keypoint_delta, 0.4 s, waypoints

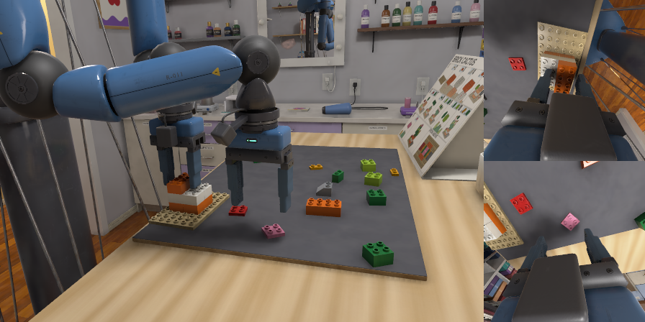R 20 246 578, 0 100 0, 91 0 -42, 75. L -131 248 700, 0 100 0, -92 0 38, 49. Base. Camera 321, -1 29 96, 100 5 0

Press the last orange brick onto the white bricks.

R500500500 L499493499497500503505500499 B500500500
